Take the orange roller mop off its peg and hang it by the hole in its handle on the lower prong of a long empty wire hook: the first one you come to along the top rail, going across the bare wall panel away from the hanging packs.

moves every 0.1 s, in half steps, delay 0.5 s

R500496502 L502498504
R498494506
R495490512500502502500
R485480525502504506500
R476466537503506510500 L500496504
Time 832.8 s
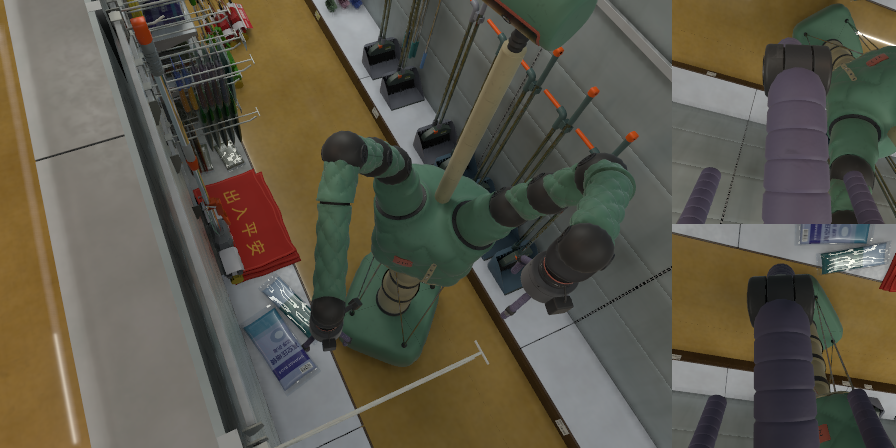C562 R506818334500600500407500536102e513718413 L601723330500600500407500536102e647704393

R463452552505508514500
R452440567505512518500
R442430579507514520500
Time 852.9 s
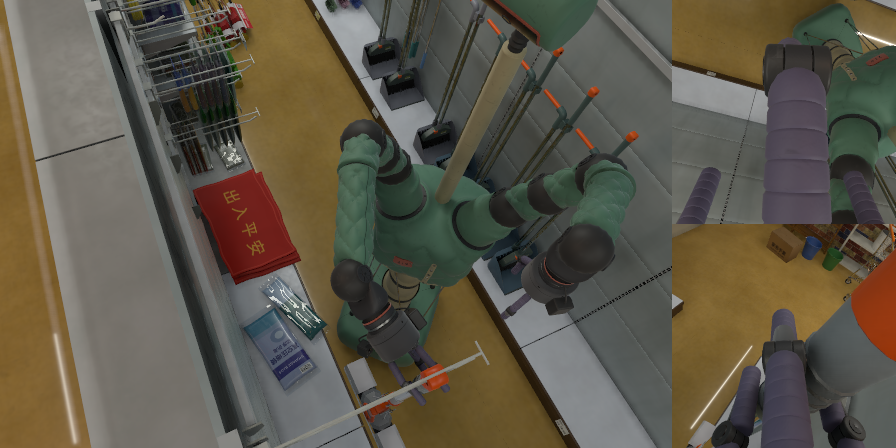C562 R551723287561537430478424439044e523712417 L602723330500600500407500536102e647703393

R500498502500500498500
hold
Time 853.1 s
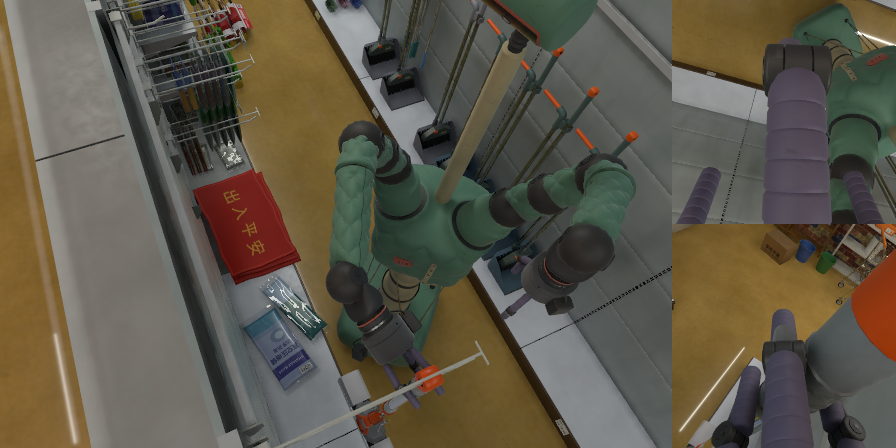C562 R549724286561536429479421442044e522712416 L602723330500600500407500536102e647703393

hold
hold
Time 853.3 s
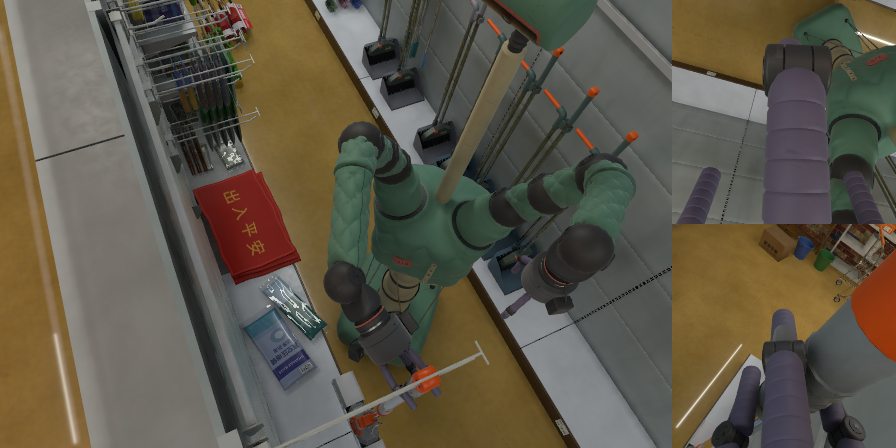C562 R548724285560538429480421442044e522713416 L602723330500600500407500536102e647703393

R500494504506500500500
R500494504
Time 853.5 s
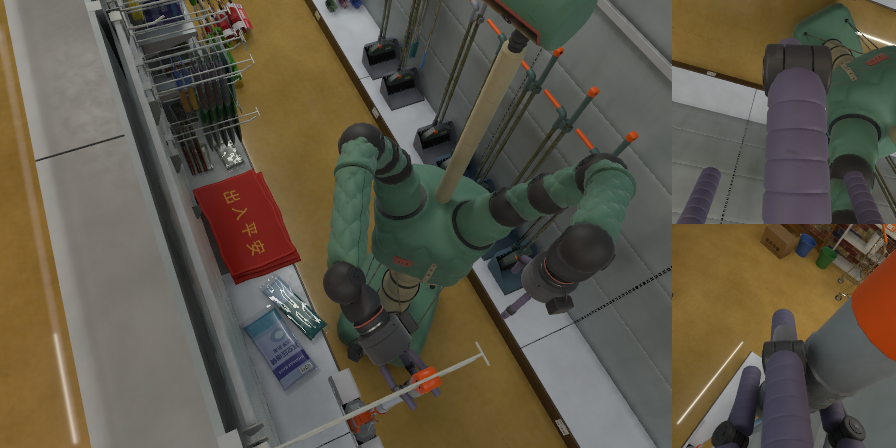C562 R548724285560538430481421441044e522713415 L602723330500600500407500536102e647703393

hold
hold
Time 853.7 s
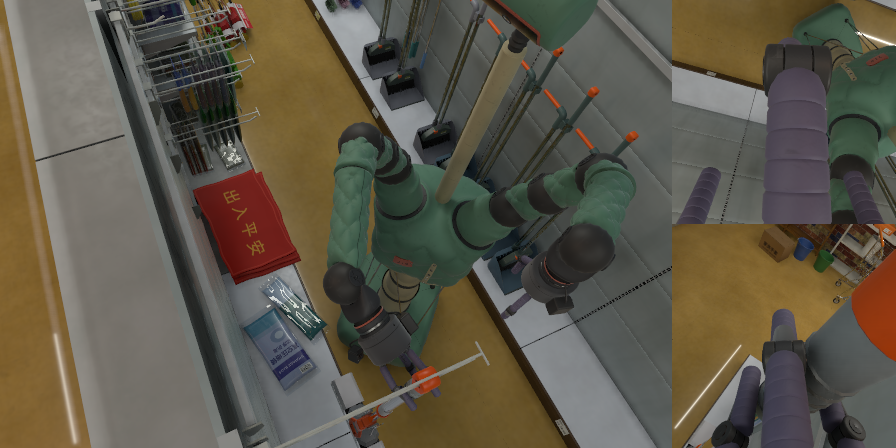C562 R548724285560536429480421443044e522713415 L602723330500600500407500536102e647703393

hold
hold
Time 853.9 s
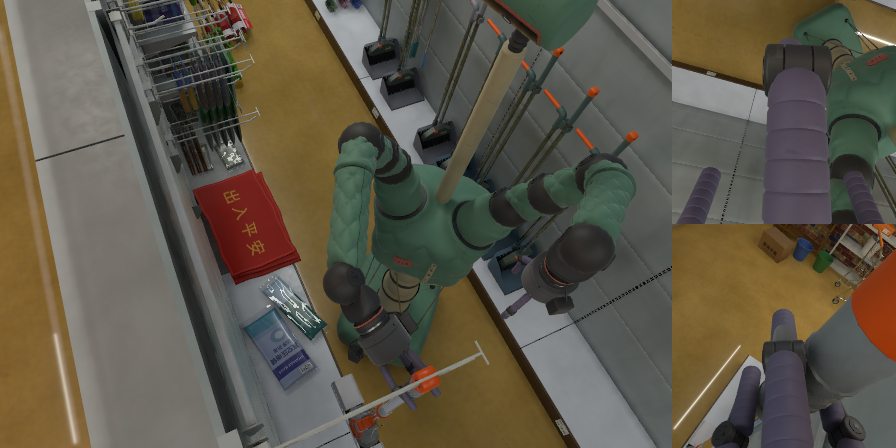C562 R548724285560537429480421442044e522713415 L602723330500600500407500536102e647704393

hold
R500494506504500498500
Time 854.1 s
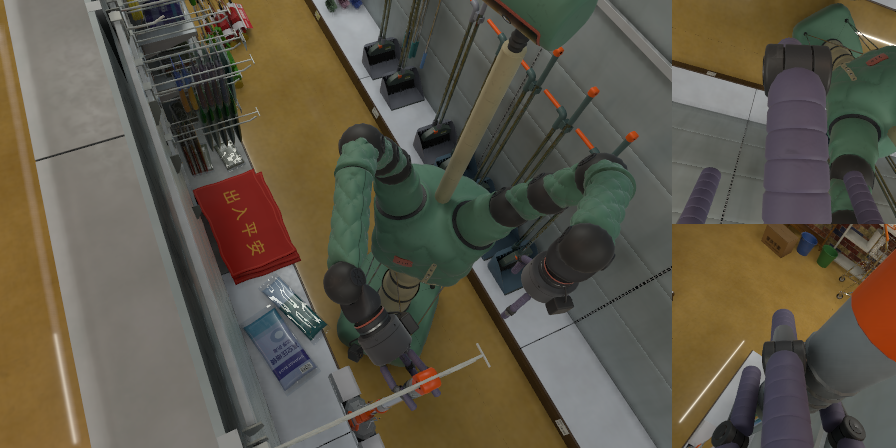C562 R548724285560539430481422440044e522713414 L602723330500600500407500536102e647704393

hold
hold
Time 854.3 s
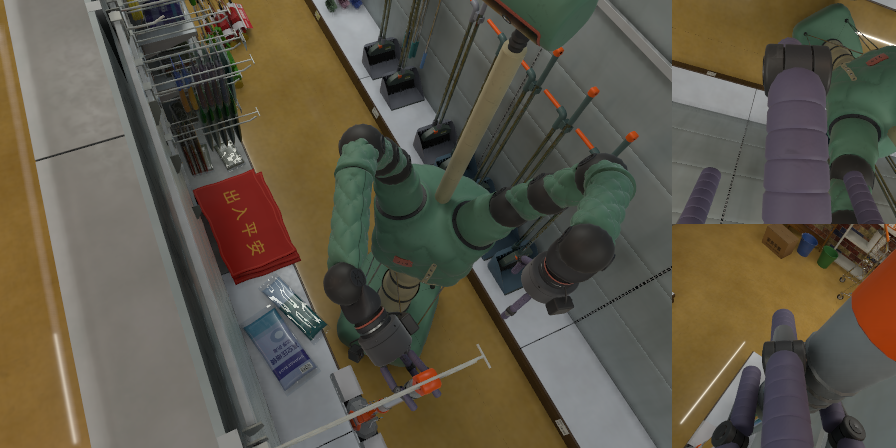C562 R548724285560538430480422441044e522713414 L602723330500600500407500536102e647704393

hold
R500494502
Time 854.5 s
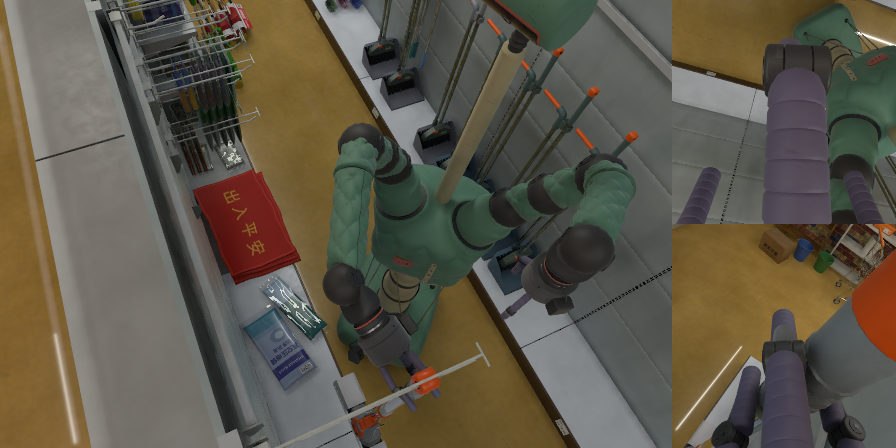C562 R548724285560536429479421442043e522713415 L602723330500600500407500536102e647704393

hold
hold
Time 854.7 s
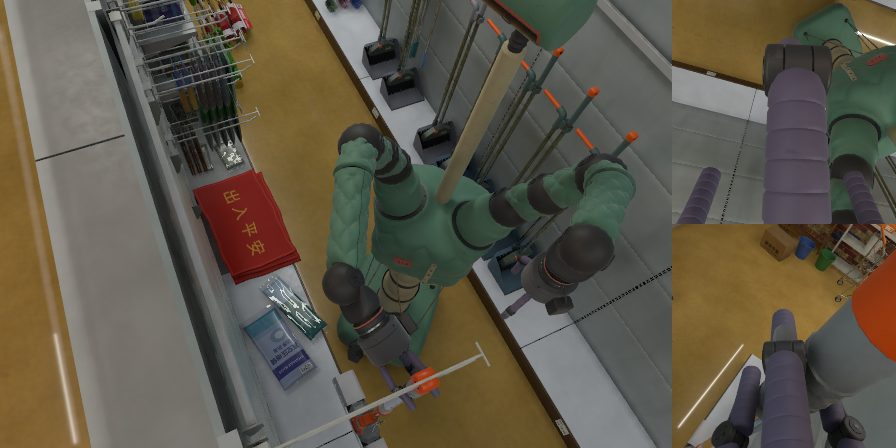C562 R547724285560538430480422441043e522713415 L601723330500600500407500536102e647704393

hold
R502498506500500502538
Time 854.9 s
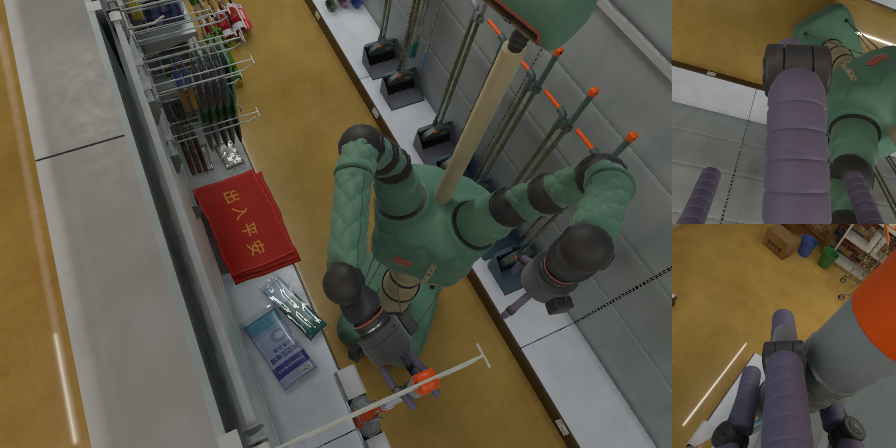C562 R548724285561538430479423440044e522713414 L602723330500600500407500536102e647703393

hold
hold
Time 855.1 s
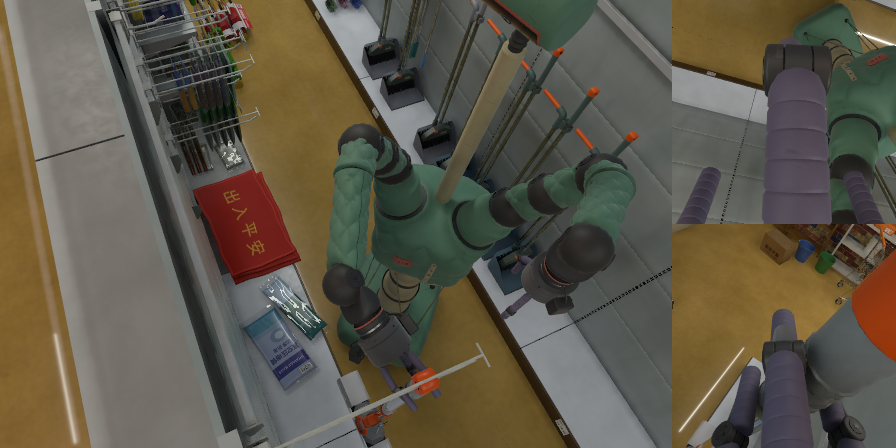C562 R548724285561535429478421442044e522713415 L602723330500600500407500536102e647704393

hold
hold
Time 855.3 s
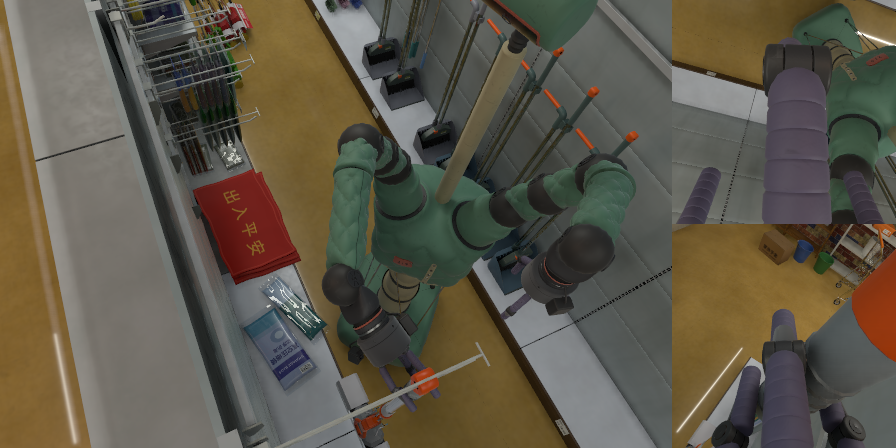C562 R547724285560536429479421442043e522713415 L602723330500600500407500536102e647704393

hold
hold
